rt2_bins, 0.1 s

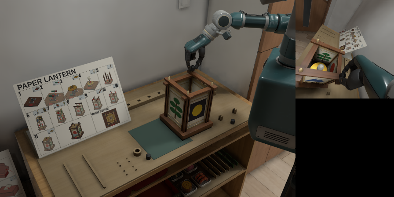R 419 -291 256, 1 4 -100, 75 66 4, 6, tips 15 32 124, 16 60 126, 6 45 63, -10 43 56, -22 41 51. Base. Camera 49 780 881, 39 -71 -58, -88 -48 0

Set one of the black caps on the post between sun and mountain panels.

0 128 128 126 128 128 128 255 128 128 128 128 128 128 128 128 128 128 128 128 128 128 128 128 128 128
